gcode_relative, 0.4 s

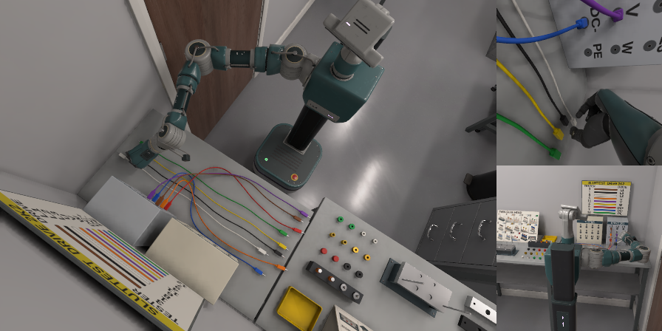R 633 -483 45, 1 -68 -74, 100 0 1, 9, tips 15 30 124, 15 64 125, 6 43 74, -10 40 66, -21 40 59. Base. Camera 704 -1 1003, -28 -11 -95, -55 84 6

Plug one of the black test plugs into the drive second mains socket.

G91 G1 X4.0 Y-5.7 Z-22.3 A0.0 B0.0 C0.0 S8.8
